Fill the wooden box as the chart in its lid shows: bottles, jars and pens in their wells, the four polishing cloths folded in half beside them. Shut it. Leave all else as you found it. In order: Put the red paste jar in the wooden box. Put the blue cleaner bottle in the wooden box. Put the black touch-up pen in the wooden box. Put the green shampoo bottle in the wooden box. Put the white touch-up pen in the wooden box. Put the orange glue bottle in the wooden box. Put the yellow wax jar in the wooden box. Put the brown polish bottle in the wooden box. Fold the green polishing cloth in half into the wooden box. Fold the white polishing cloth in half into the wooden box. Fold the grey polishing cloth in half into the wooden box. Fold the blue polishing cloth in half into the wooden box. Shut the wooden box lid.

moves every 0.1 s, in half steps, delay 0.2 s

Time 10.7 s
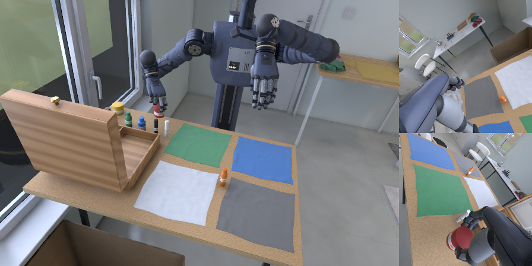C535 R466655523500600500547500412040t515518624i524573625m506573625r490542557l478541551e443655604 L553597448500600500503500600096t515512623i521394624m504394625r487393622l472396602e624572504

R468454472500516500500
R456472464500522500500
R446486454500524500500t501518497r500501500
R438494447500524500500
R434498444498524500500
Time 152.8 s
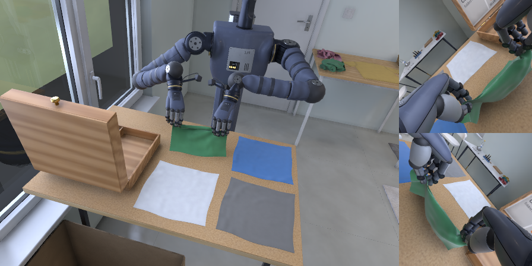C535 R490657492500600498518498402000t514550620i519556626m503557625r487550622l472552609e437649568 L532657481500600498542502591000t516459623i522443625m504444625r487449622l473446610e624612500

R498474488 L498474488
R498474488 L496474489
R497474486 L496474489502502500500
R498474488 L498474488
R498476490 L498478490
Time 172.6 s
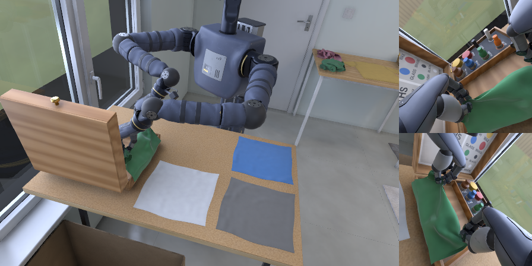C535 R456657480500600500408500460000t514550620i519556626m503557625r487550622l472552609e423599548 L446657438499600495599500483000t516459623i522443625m504444625r487449622l473447610e548608437

R471514508 L471516508
R473516508 L471516508
R473516508500502500500 L473516506
R473516506 L473516506
R471518506500502500500 L473516508
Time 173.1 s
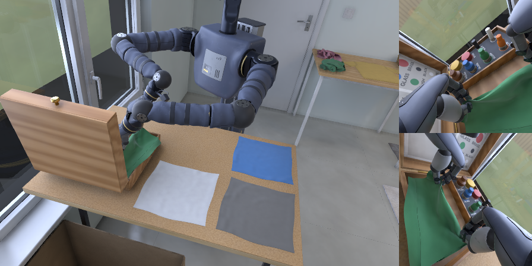C535 R449662482500600500408500461000t514550620i519556626m503557625r487550622l472552609e420601553 L438662440499600495599500483000t516459623i522443625m504444625r487449622l473447610e540611441

R473520508500502502500 L475518507
R477520507e494502511 L477522507
R479522506498502500500 L479524506
R481524506 L480524504
R482522504500502500500 L482522504
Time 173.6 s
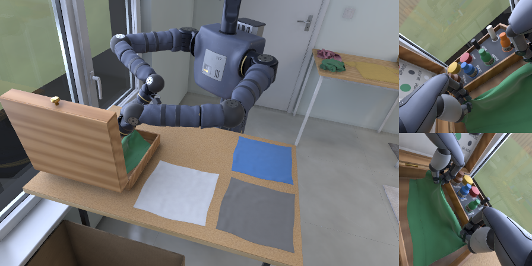C535 R441667483500600500407500462000t514550620i519556626m503557625r487550622l472552609e418603557 L431667442499600495599500483000t516459623i522443625m504444625r487449622l473447610e533614445

R484520503e498522509 L485520505
R491514504 L490514502
R495508503500502500500 L494508501
R498504500
hold
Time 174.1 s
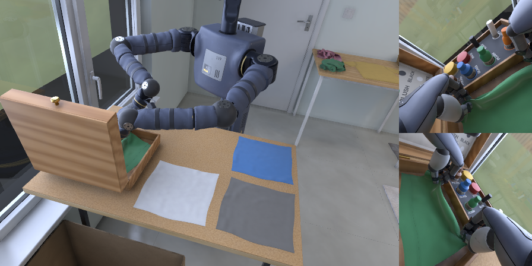C535 R437672484500600500407500464000t514550620i519556626m503557625r487550622l472552609e417607559 L427672443499600495599500483000t516459623i522443625m504444625r487449622l473447610e529616448

L500500500
hold
hold
R502494500 L504496499
R506490499 L508492498
R512484498500498500500 L512488498
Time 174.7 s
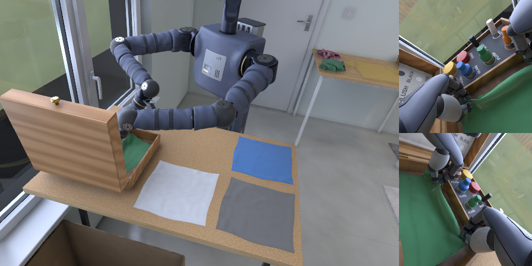C535 R437672484500600500407500464000t514550620i519556626m503557625r487550622l472552609e417607559 L427672443499600495599500483000t516459623i522443625m504444625r487449622l473447610e530616447

R516478497 L514484499
R516474497 L516480499e518482486
R518474496 L518480496
R520472496 L518480496
R519472494500498500500 L520480496
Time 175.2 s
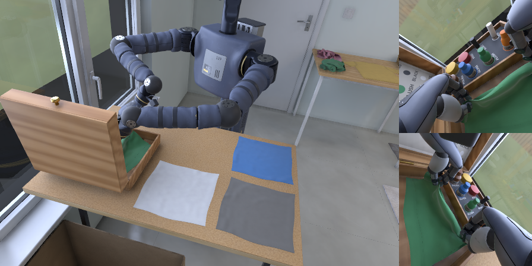C535 R441667484500600500407500463000t514550620i519556626m503557625r487550622l472552609e418605557 L431668442499600495599500483000t516459623i522443625m504444625r487449622l473447610e534613444

R520474496 L520480496
R522476496 L522482496
R522478496 L522484496
R523478493 L524484495
R525480493e509484482 L524486495
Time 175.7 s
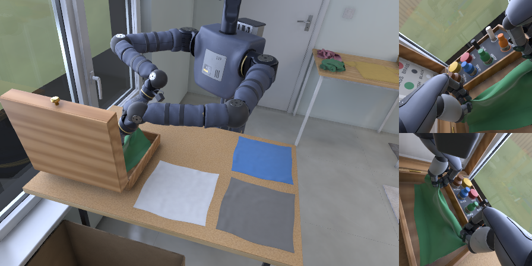C535 R447659482500600500407500463000t514550620i519556626m503557625r487550622l472552609e419602554 L437663441499600495599500483000t516459623i522443625m504444625r487449622l473447610e540611441

R525482495 L525488493
R527484494 L527488494
R529484492 L527488494
R529484492 L527488492
R529484494 L525490493
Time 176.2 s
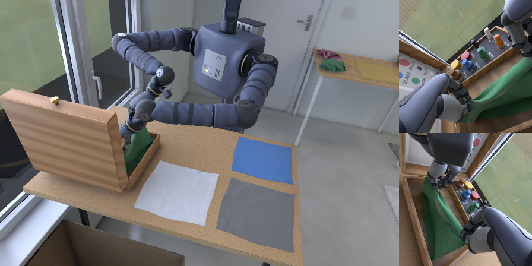C535 R454655480500600500407500463000t514550620i519556626m503557625r487550622l472552609e422599549 L443660440499600495599500483000t516459623i522443625m504444625r487449622l473447610e547609438

R529484494e514474481 L525490495
R527486494e516462480 L527490494e525488491
R525488495e515474483 L525490495e525490493
R522490496e510488488 L520492496
R514498497 L512502498
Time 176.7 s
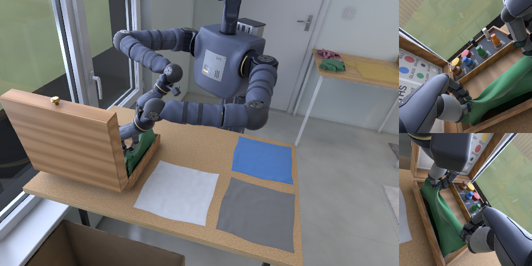C535 R461651479500600500407500463000t514550620i519556626m503557625r487550622l472552609e427593543 L451657438499600495599500483000t516459623i522443625m504444625r487449622l473447610e554608436

R506504499 L506504499
L502504500
hold
hold
hold
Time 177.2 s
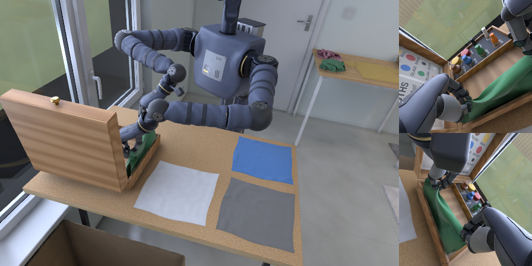C535 R463651478500600500407500463000t514550620i519556626m503557625r487550622l472552609e428594542 L452657437499600495599500483000t516459623i522443625m504444625r487449622l473447610e556608435

R500504500 L500504500
R500508500 L500508500
R500514500 L500514502
R500518500 L500518502
R500522500 L500520500
R500522500 L500520500
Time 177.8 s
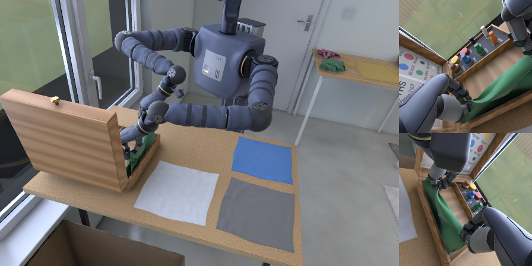C535 R463654478500600500407500463000t514550620i519556626m503557625r487550622l472552609e428595541 L452660438499600495599500483000t516459623i522443625m504444625r487449622l473447610e556610435

R494520501 L496518501
R488516502 L490516502
R483510506 L487510505
R479506506 L485506505
R477504507 L483504506
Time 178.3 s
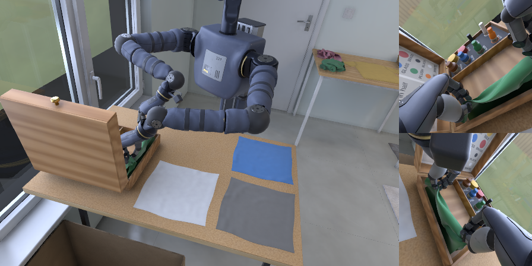C535 R461659478500600500407500463000t514550620i519556626m503557625r487550622l472552609e427598543 L451665438499600495599500483000t516459623i522443625m504444625r487449622l473447610e554612436

R477504507 L483504506
R477506507 L482504504
R478506504 L482504504
R478508504 L484506503
R479510506e491496514 L486508503
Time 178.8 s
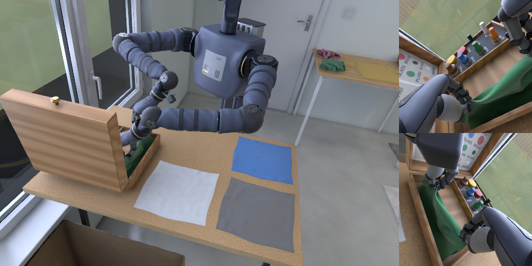C535 R454660480500600500407500463000t514550620i519556626m503557625r487550622l472552609e423599547 L445666439499600495599500483000t516459623i522443625m504444625r487449622l473447610e549613438

R481514506 L487510505
R481514506 L487510505
R482516504 L487512505
R482514504 L486510503
R481514506 L488510502
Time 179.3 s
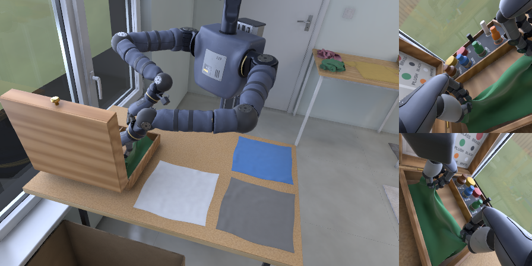C535 R450664481500600500407500462000t514550620i519556626m503557625r487550622l472552609e421599551 L442669440499600495599500483000t516459623i522443625m504444625r487449622l473447610e545614439

R483516506 L489510504
R484518503 L489510504
R484518503 L488510502
R485518505 L488510502
R487518505 L490508502
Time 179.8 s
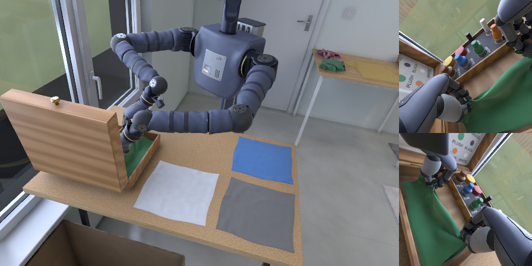C535 R445669483500600500407500463000t514550620i519556626m503557625r487550622l472552609e419602554 L439672441499600495599500483000t516459623i522443625m504444625r487449622l473447610e541616441

R488516502 L492508502
R490514502 L494508501
R492510502 L495506503
R494508501
hold
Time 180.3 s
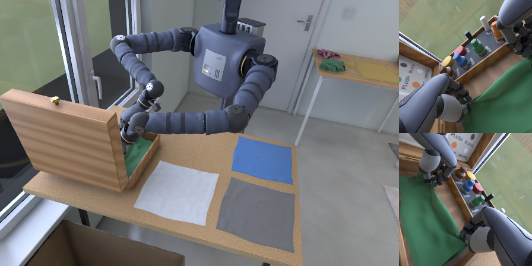C535 R442673483500600500407500463000t514550620i519556626m503557625r487550622l472552609e418604556 L436674441499600495599500483000t516459623i522443625m504444625r487449622l473447610e539617442

L500500500
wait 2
Li499507498l500499500
Rt503508496i501488495m501497497r500505500l500504500 Lt499497499i499502499m500499500r500495500l499495500
Rt502490502i501501498m501505499r500513501l498510500 Lt499510501i499493500m500491501r500486501l499486500
Rt501477504i501510499m501510500r500516500l499515500 Lt499518502i500486500m500485501r500482501l500483500
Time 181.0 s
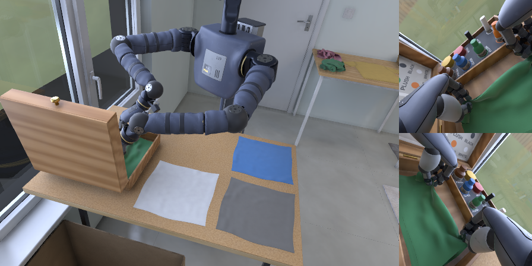C535 R441673483500600500407500463000t514550620i519556626m503557625r487552622l472554609e418604556 L436674442499600495599500483001t516459623i521443625m504443625r487446622l472444610e539617442

Rt501476504i501511500m501510501l501513500 Lt499518501i500486500r501489499l500486500
Rt500484503m500506501r500507499 Lm500493500r500492499l501492499
Rt500494501i501504501
Rt500499500l500501500 Ll500498500
hold
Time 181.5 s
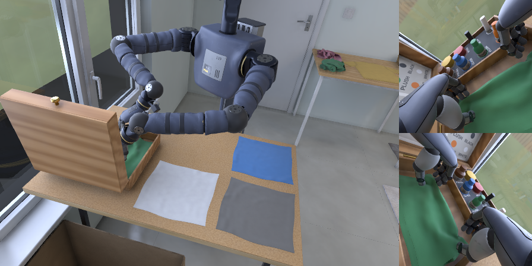C535 R441673483500600500407500463026t515526625i520567625m504567625r487568621l473569609e418604556 L436674442499600495599500483033t515477624i521429625m504429625r487429622l473427609e539617442

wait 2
R500490500 L500488500
R500476502 L498476500e497480496
R500462502 L494458501
R502452500500498500500e498468502 L495448503e498484498
R507450493500496500500 L504446501500498500500e507474493
